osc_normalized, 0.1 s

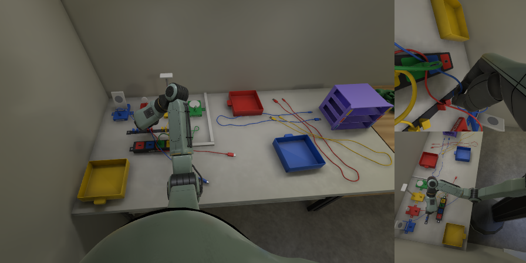R 700 42 61, 47 16 -87, -27 96 3, 0, tips 20 46 150, 23 63 151, 8 52 82, -13 49 73. Base. Head -17 51. Camera 102 -22 720, 60 -18 -78, -29 -96 0

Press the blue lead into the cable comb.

[0.002, 0.042, 0.005, -0.004, 0.016, -0.101, 1.00, 0.000, 0.000, 0.000, 0.000, 0.000, 0.000, 0.000, -0.001, -0.007, 0.000, 0.003, -0.006, 0.000, 0.000, 0.000, 0.000, 0.000]
